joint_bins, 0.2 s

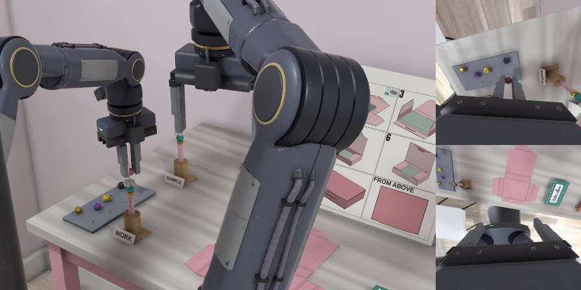R joints -31 13 9 79 -18 101 38, 367 -87 305, 0 0 -100, 0 -100 0, 110. L joints -11 47 -12 62 -12 73 63, 600 202 66, 0 0 -100, 84 -55 0, 15. Torso joints 397. Base. Camera -455 -413 717, 83 33 -44, 36 -93 -1

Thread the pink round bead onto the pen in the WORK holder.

128 128 128 128 128 128 128 255 121 110 136 136 121 141 129 27 128 128 128 128
